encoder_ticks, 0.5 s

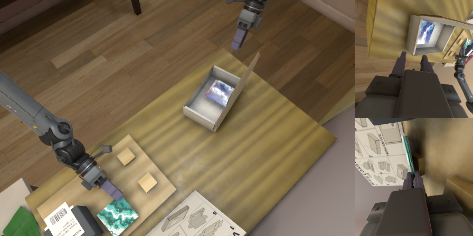R joints -36 33 -8 76 22 19 133, 298 -506 47, 90 -14 -40, -40 6 -91, 8. L joints 30 52 -58 101 -57 -8 117, 378 168 160, 0 -53 -85, -1 -85 53, 40. Torso joints 786. Base. Camera 524 -438 814, -25 33 -91, 84 53 -4
1644,2421,1960,2907,2296,2261,3562,8,2384,2637,1384,3197,1396,1956,3375,40,786,0,0,2048

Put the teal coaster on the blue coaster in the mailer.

1590,2453,1972,2992,2312,2212,3577,0,2393,2648,1382,3186,1408,1994,3274,40,788,0,0,2048
